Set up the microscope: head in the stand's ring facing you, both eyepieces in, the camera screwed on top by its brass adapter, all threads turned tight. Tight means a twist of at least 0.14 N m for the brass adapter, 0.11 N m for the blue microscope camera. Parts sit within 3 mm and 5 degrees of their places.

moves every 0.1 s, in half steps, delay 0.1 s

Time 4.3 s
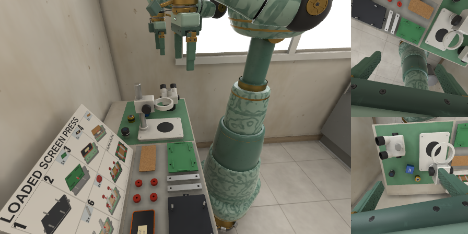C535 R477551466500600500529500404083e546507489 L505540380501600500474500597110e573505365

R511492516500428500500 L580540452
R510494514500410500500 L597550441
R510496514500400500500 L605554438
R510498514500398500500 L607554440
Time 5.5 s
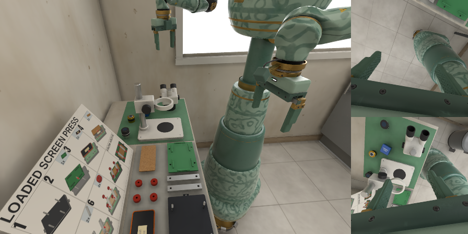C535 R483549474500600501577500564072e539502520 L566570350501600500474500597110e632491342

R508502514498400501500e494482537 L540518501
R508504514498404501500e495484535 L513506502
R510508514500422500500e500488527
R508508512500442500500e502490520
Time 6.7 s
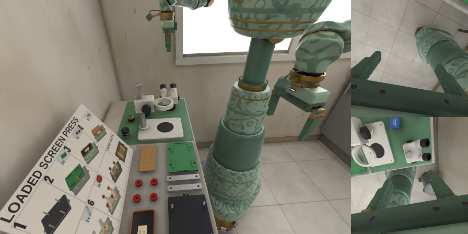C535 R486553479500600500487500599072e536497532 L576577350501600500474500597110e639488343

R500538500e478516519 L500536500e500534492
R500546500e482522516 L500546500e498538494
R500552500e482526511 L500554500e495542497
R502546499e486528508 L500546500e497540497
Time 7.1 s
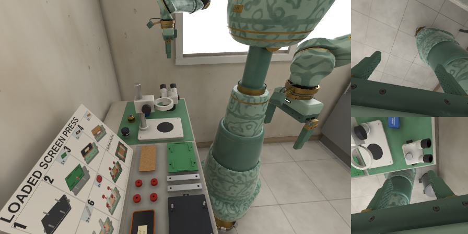C535 R486561479500600500487500599072e533500534 L576585350501600500474500597110e638494342

R500540500e490530507 L500540500e501538496
R500540500e490532507 L500540500e501538496
R500542500e490532507 L500542500e499538496
R500540500e492532507 L500540500e501538496
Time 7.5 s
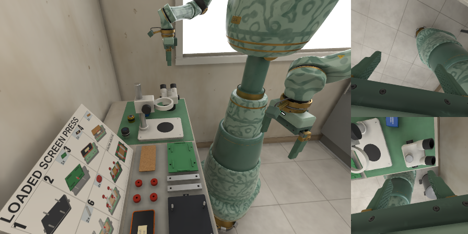C535 R486571479500600500487500599072e530508536 L576595350501600500474500597110e637505341

R500540500e491534505 L500540500e501538496
R500542500e491534505 L502542499e499538496
R500540500e491534505 L500540500e499538496
R500540500e491534505 L500540500e499538496
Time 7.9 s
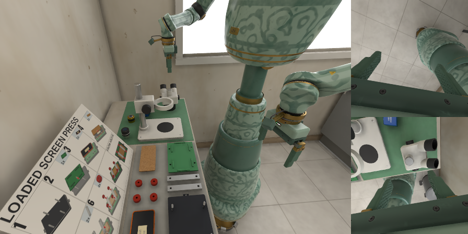C535 R486579479500600500487500599072e529514537 L576603350501600500474500597110e637511341

R502542499e491534505 L500542500e499540496
R500540500e491534505 L500542500e499540496
R500542500e491534505 L500542500e499540496
R500542500e491534505 L500540500e499538496
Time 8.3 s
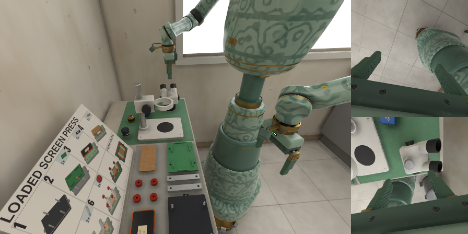C535 R486588479500600500487500599072e527521538 L576612350501600500474500597110e637520340

R500540500e491532505 L500538500e498538494
R500538500e489532505 L500540500e498538494
R500538500e489530505 L500540500e498538492
R502532499e488528508 L500532500e500532492
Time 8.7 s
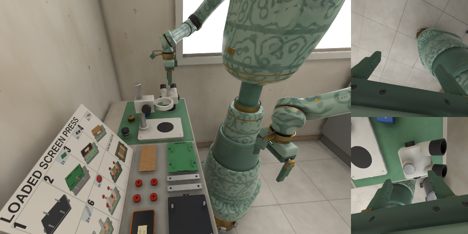C535 R487597479500600500487500599072e525528539 L576621350501600500474500597110e636528339

R500520500e488518508 L500520500e501524489
R500510500e489506505 L500510500e500510492
R500502500 Le499502496
hold
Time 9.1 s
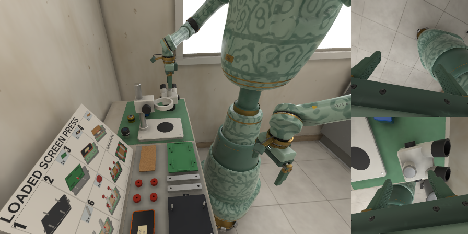C535 R486600479500600500487500599072e522531540 L576624350501600500474500597110e636533337

hold
hold
R498518501
R496538501
R496554501499498498500
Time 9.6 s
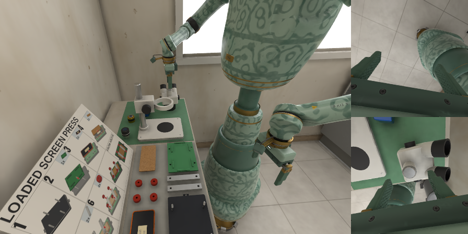C535 R486602479500600500487500599072e522532540 L576624350501600500474500597110e636533337

R500558500
R500552500
R500540500
R502522499
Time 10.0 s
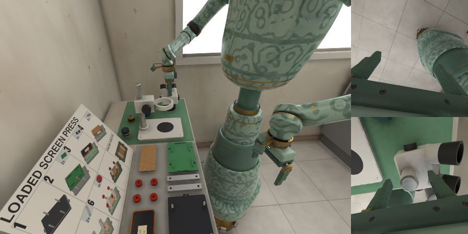C535 R486613479501600500486500599072e524536536 L576624350501600500474500597110e636533337

hold
hold
hold
R500500500500500500460
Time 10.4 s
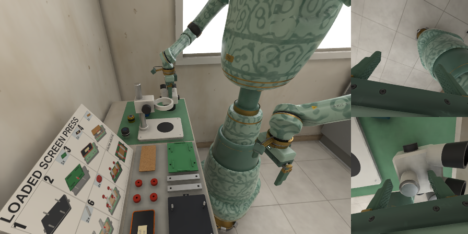C535 R486616479501600500486500599072e524537535 L576624350501600500474500597110e636533337

R500500500500500500460
R500500500500500500460
R500498500500500500460
R500498500498500501490
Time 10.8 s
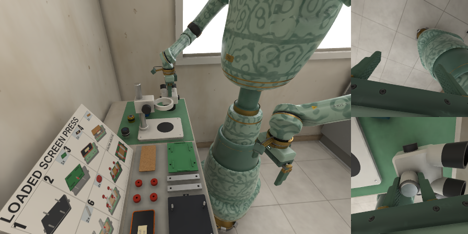C535 R486616479501600500486500599034e524537535 L576624350501600500474500597110e636533337

R500498500498500501490
R500496500500502500490
R499476498
R499450498500504500500
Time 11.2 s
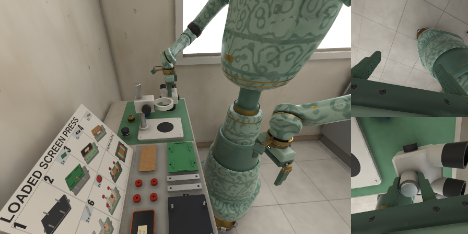C535 R486615479501600499487501599034e524537536 L576624350501600500474500597110e636533337

R496416495501518502500
R496396485501536502500
R491382469501558502500
R489382455500574500500
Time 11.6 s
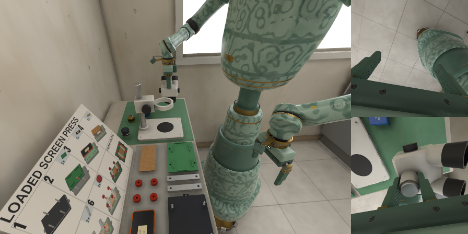C535 R486599477501600500506500600034e522533539 L576624350501600500474500597110e636533337

R487394439500578500500
R485404427498582501500 L502500499
R482414416498582501500
R482422409500582500500
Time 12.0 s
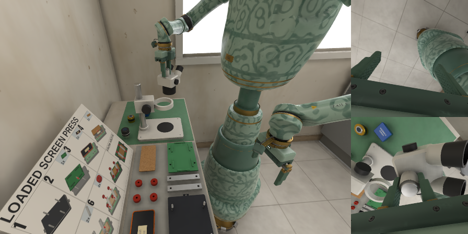C535 R483579465501600499560500580034e512528533 L576624350501600500474500597110e636533337

R480432402500580500500
R480444395501580502500e449478404
R480460393500574500500e460482397
R483478399500562500500e470484403
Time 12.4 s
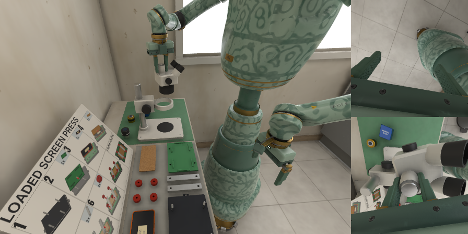C535 R479568444499600500595501532034e500523516 L576624350501600500474500597110e636533337

R487502427499540498500e486496429
R494518458499518498500e500508456
R498514486e503506482
Re501500496
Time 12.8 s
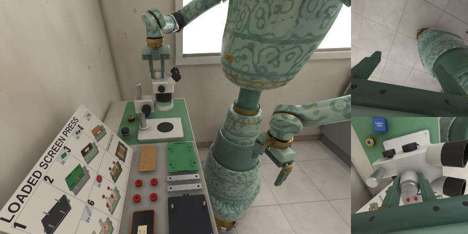C535 R476571430499600500600501507034e498524500 L576624350501600500474500597110e636533337

hold
hold
hold
hold
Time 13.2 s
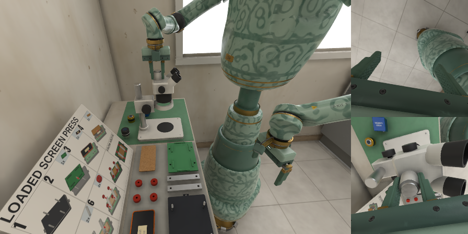C535 R476571430499600499600501508034e498524500 L576624350501600500474500597110e636533337

R499494498499500496500
R497496497501502496500
R496498495501502496500
R499500498
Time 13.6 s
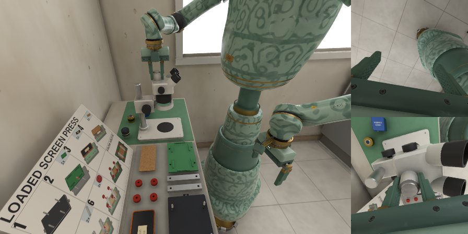C535 R475571430501600500600499507034e498524498 L576624350501600500474500597110e636533337

R502502499
R502504501
R502504501
R502504501
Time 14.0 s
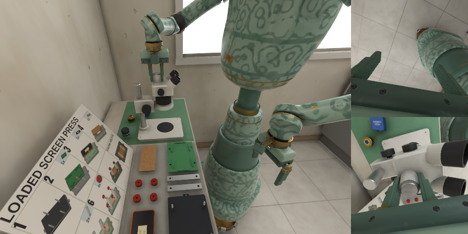C535 R475574430501600499600499507034e498525498 L576624350501600500474500597110e636533337

R502504501
R502504499
R502504499
R502502499
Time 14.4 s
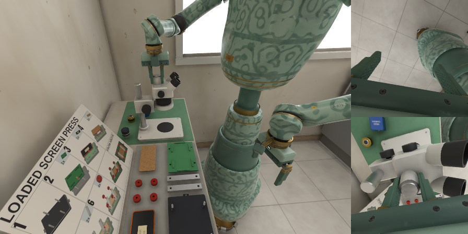C535 R475576430501600500600499507034e499526498 L576624350501600500474500597110e636533337

R502504501
R502504501
R502504501
R502502499
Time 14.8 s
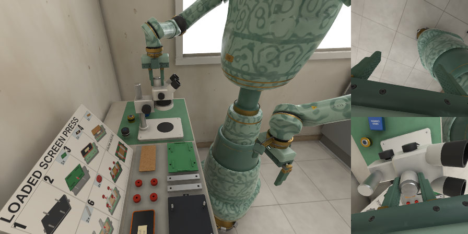C535 R475578430501600499600499507034e500527498 L576624350501600500474500597110e636533337

R502502499
R502504501
R502504501
R502504501
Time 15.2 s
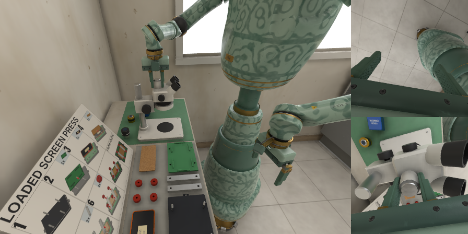C535 R475581430501600499600499507034e501528498 L576625350501600500474500597110e636533337

R502502499
R502502499
R502504499
R502504501
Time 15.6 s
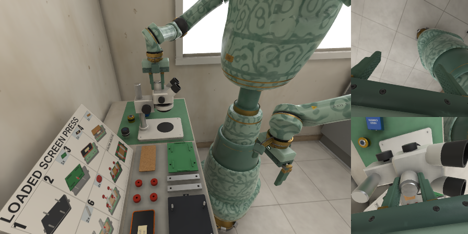C535 R475583430501600500600499507034e502529497 L576624350501600500474500597110e636533337

R502504501
R502504501
R502504501
R502502499
